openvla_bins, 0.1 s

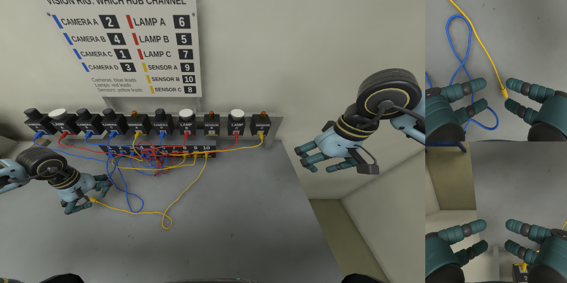R 288 72 399, -1 69 73, -100 0 0, 25, tips 19 -21 109, 19 21 109, -19 21 109, -19 -20 109. L -414 204 506, 0 69 73, -65 55 -52, 25, tips 19 21 109, 19 -21 109, -19 -21 109, -19 21 109. Base. Head 0 47. Camera 575, 0 -68 -73

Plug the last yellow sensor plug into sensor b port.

128 128 128 128 128 128 57 128 128 128 128 128 128 128 128 128 128 128 128 126 130 131 128 125 125 60 128 128 128 128 128 128 128 128 128 128 128 128 128 128 128 128 128
